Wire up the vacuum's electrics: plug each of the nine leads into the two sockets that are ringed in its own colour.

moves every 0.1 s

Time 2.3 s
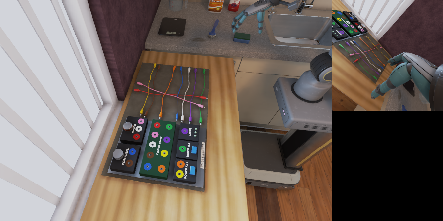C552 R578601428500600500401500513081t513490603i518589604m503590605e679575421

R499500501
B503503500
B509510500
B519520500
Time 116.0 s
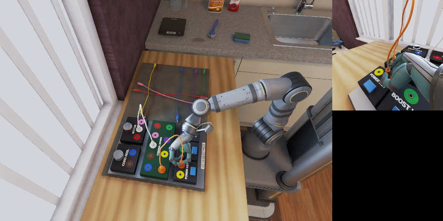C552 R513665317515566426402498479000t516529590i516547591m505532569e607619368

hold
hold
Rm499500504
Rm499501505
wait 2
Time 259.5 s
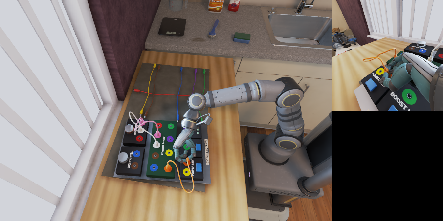C552 R519664320532562428407504462000t516530590i516548592m505533568e605626369

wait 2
Rm500498505
hold
Rm500498505
Rm500499505
Rm500499505
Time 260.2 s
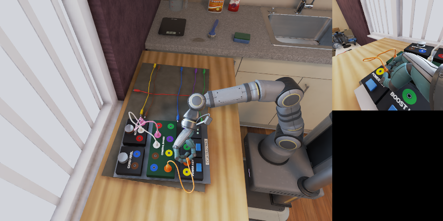C552 R519664320532562428407504462000t516530590i516548592m505530575e605626369

Rm500499506
hold
hold
Rm500502507
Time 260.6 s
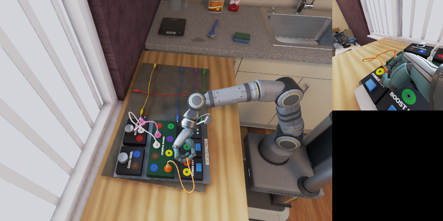C552 R519664320532562428407504463000t516529591i516548592m505528578e605627369

Rm500504508
Rm500506509
Ri502488492m499507510
Rm499509511
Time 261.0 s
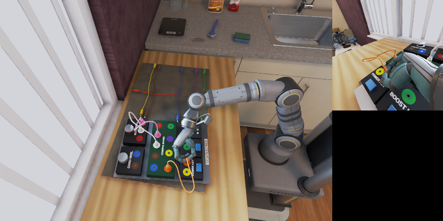C552 R519664320532562428407504463000t516529591i516548592m505529581e605627369

Rm499508510
hold
hold
hold
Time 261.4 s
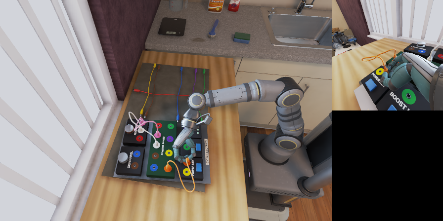C552 R519664320532562428407504463000t517530591i515549593m505533586e605626369

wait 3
R500502500
R500503500
R500505500
R501506500
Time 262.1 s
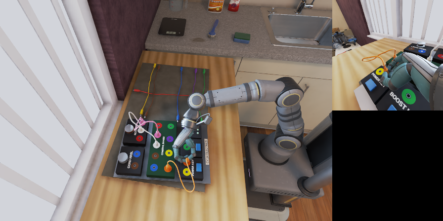C552 R519664320532562428407504463000t518531591i515549593m505534587e605627369

R501507500
R502508500
R501508500
R501509500
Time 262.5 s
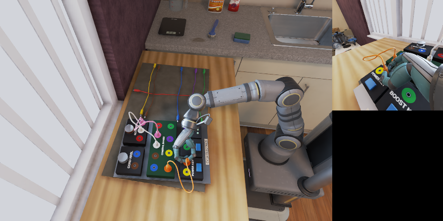C552 R519665321532562428407504463000t519531591i515550593m505535587e605626369

R501509500
R501510499
R501510499
R501510499
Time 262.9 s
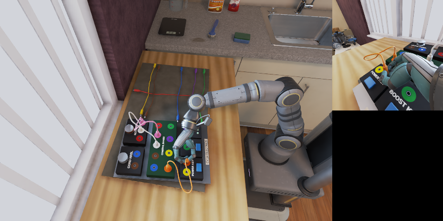C552 R519666321532562428407504463000t520532591i515550592m505534587e605627369

R501510499
hold
hold
hold
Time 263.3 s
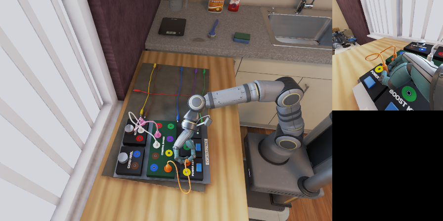C552 R519666321531562428407503463000t520532591i515550592m505534587e605627369

hold
Ri502489494
hold
Rm499502503
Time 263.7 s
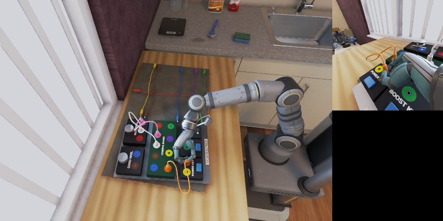C552 R519666321531562428407503463000t520532591i515550592m505534587e605627369

hold
hold
R500508501
hold
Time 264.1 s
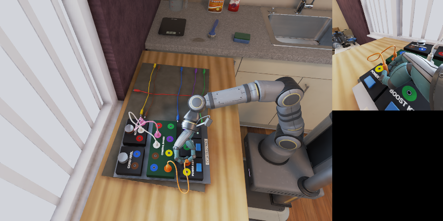C552 R519667321531562428407503463000t520532590i515550592m505534587e605627369

R501509502
R501510501
R501512501
R501513501
R501514501
